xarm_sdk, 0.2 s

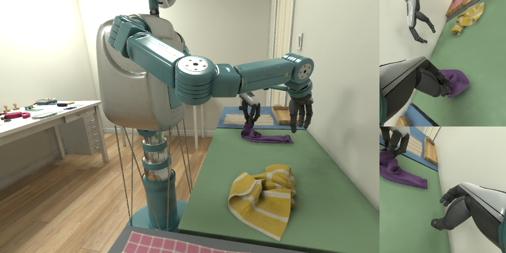R 595 -150 902, 0 0 -100, 57 82 0, 50, tips 15 14 124, 21 79 125, 4 80 125. L 450 58 856, 1 -1 -100, -71 70 -1, 0, tips 14 -33 125, 20 -48 125, 4 -45 124. Base. Camera 413 -872 1132, -24 92 -30, 97 24 -6
right.set_servo_cartesian([595.0, -150.2, 901.7, 179.8, 0.1, 145.2])
right.set_gripper_position(443)
right.move_thumb(14.8, 14.3, 124.1)
right.move_index(21.0, 79.1, 125.2)
right.move_middle(3.8, 79.6, 125.4)
left.set_servo_cartesian([449.5, 57.9, 856.1, -179.4, 0.0, -134.7])
left.set_gripper_position(0)
left.move_thumb(13.7, -33.5, 124.8)
left.move_index(20.2, -47.8, 124.8)
left.move_middle(4.2, -45.3, 124.4)
base.move(0.0, 0.0, 0.0)

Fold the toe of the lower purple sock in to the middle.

right.set_servo_cartesian([594.9, -150.2, 901.5, 179.7, 0.0, 145.2])
right.set_gripper_position(444)
right.move_thumb(14.9, 13.6, 124.7)
right.move_index(20.8, 79.3, 125.0)
left.set_servo_cartesian([476.4, 35.5, 841.9, -179.9, 0.0, -131.4])
left.move_thumb(16.7, -54.1, 117.4)
left.move_index(19.7, -35.3, 119.7)
left.move_middle(4.8, -41.2, 122.3)
